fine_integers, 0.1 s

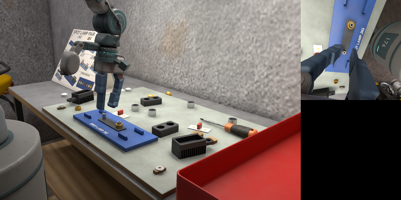R 387 21 85, -18 -3 -98, -98 7 17, 26. Base. Camera -63 -675 362, 65 70 -30, 73 -68 0
38726,2055,8546,20402,-21873,-1518,2572,0,0,0

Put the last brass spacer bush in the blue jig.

38974,7523,8753,20481,-21931,-1749,2572,5,15,-1
